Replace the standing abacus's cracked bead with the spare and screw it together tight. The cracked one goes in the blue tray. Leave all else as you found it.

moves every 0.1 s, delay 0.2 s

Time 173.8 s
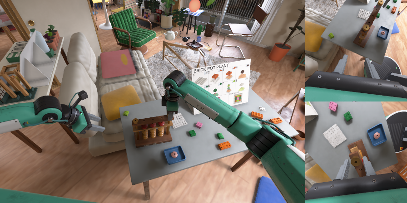C548 R520650362499600500498500400039e592612304 L443639340548582530553500415049e344571270 E507547

R502500499501478500500
R501499499501458501500e504491504
R500498499500448501500
R501499499500446500500
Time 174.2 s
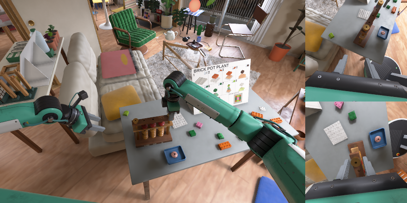C548 R520650362499600500521500402039e593611304 L443639340548582530553500415049e344571270 E507547

R501499500501447500500
R501499499501447501500
R501499499500446501500
R501499499500447501500
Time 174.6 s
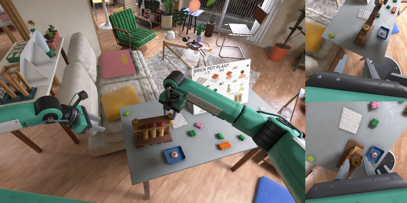C548 R520650362499600500585501447039e596605307 L443639340548582530553500415049e344571270 E507547

R501498499501447500500
R501499499501447500500
R501499499500447501500
R501499499500447501500
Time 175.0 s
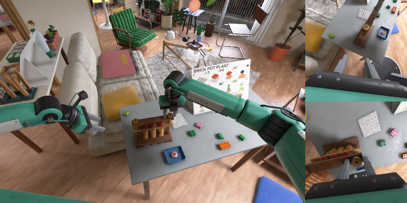C548 R520650362499600500597501525039e598599309 L443639340548582530553500415049e344571270 E507547

R502499499501446501500
R501499498501447501500e501493503
R501499498500447500500
R500499499500446500500
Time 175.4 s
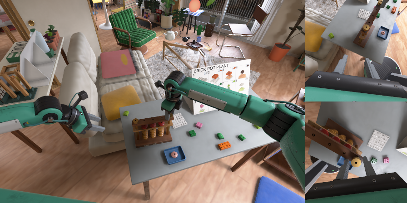C548 R521650362498600500549501587039e599594311 L443639340548582530553500415049e344571270 E507547

R500498500501446501500
R501499499501447501500
R501499499501447500500
R501499499500447500500
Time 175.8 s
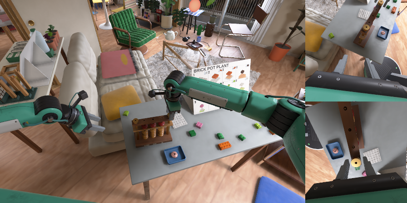C548 R520650362498600500471500596039e600589312 L443639340548582530553500415049e344571269 E507547

R501499498500447500500
R501499499501447500500
R501499499500446500500
R501499499500446500500
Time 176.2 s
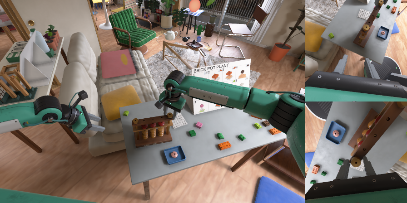C548 R520650362499600500411499546039e600585313 L443639340548582530553500415049e344571269 E507547

R501498499501447501500
R501499498500451501500
R501499499500469500500
R501499499500489500500
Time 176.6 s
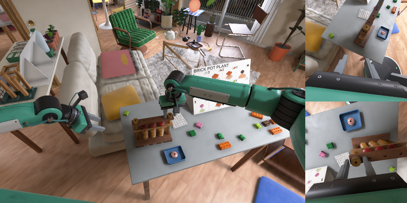C548 R520650362498600500405498468039e601582314 L443639340548582530553500415049e344571269 E507547

R501499499500498500500
R501499499500500500461
hold
hold
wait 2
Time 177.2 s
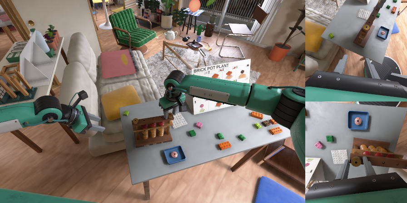C548 R520650362498600499413498451039e600581314 L443639340548582530553500415049e344571269 E507547

hold
R500499499500504500500
R500499499500522500500
R500499499500542500500e499509498
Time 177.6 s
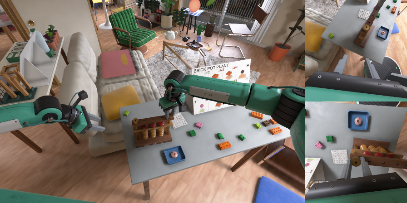C548 R520650362499600499413498451026e600581314 L443639340548582530553500415049e344571269 E507547

R500499499500552500500
R500499498500553500500
R500499498500554500500
R500499498499553500500
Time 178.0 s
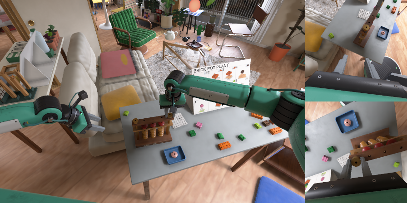C548 R520650362498600500400498502026e600583314 L443639340548582530553500415049e344571269 E507547

R500499498499553500500
R500499498499553500500
R500499498499554500500
R500499498499554500500
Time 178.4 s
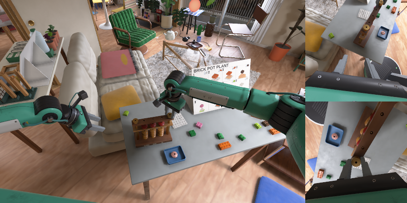C548 R520650362498600500432499573026e600587313 L443639340548582530553500415049e344571269 E507547

R500499498499553500500
R500499498499554500500
R500499499499554500500
R500499499499553500500
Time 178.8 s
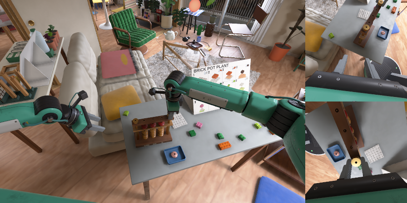C548 R520650362499600500506500600026e600590312 L443639340548582530553500415049e344571269 E507547

R500499498499553500500e495515496
R500499498499553500500
R500499499499554501500
R500499499499553501500
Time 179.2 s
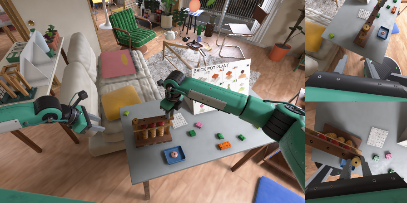C548 R520650362499600500576500565026e599595310 L443639340548582530553500415049e344571269 E507547

R500499499500554501500
R500499499500553500500
R500499499500553500500
R500499498500553500500
